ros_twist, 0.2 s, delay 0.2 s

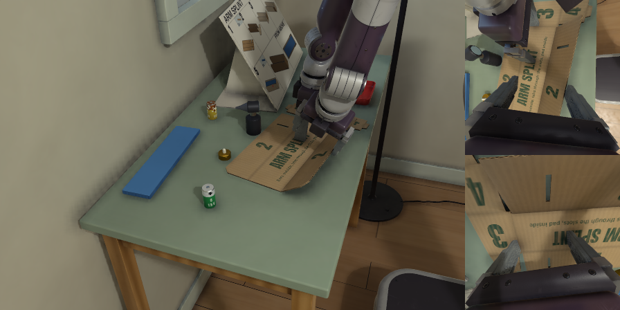R 476 -92 16, 10 -1 -99, 9 100 0, 94. L 427 32 69, 27 -43 -86, -92 16 -37, 94. Base. Camera 282 862 620, 32 -75 -58, -93 -35 -6

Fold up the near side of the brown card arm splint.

right_twist: {linear: {x: 0.000, y: 0.000, z: 0.000}, angular: {x: 0.00, y: 0.00, z: 0.00}}
right_gripper: {position: 0.094}
left_twist: {linear: {x: 0.001, y: -0.002, z: 0.005}, angular: {x: 0.00, y: 0.00, z: 0.00}}
left_gripper: {position: 0.094}
cmd_vel: {linear: {x: 0.000, y: 0.000}, angular: {z: 0.00}}
